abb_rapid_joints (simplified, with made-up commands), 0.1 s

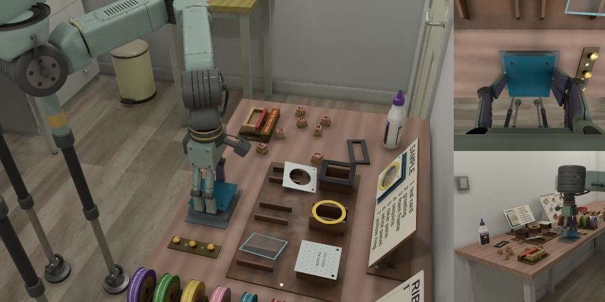R joints -60 97 94 127 86 83 -67, 608 -25 734, 0 0 -100, -1 -100 0, 83. Torso joints 562. Base. Camera 906 -689 1391, -29 74 -61, 95 31 -7
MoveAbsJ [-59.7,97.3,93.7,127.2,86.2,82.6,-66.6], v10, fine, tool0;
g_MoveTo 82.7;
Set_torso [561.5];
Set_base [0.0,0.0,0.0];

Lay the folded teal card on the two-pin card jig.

MoveAbsJ [-59.7,97.1,94.1,127.2,86.6,82.4,-67.1], v20, fine, tool0;
g_MoveTo 82.0;
